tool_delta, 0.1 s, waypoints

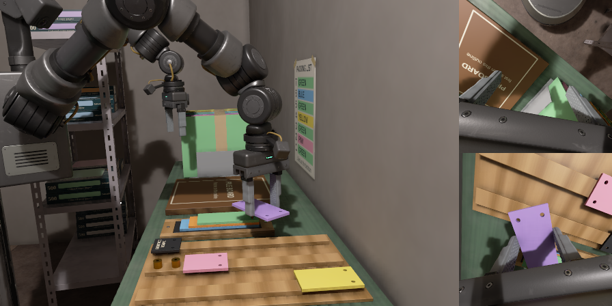R 59 263 732, 0 100 0, -82 0 -57, 57. L -176 157 1172, 0 100 0, -45 0 89, 110. Base. Camera 349, -1 20 98, 100 4 0

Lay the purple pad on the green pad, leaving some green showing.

R489510501500500439490 L500501500 B500500500
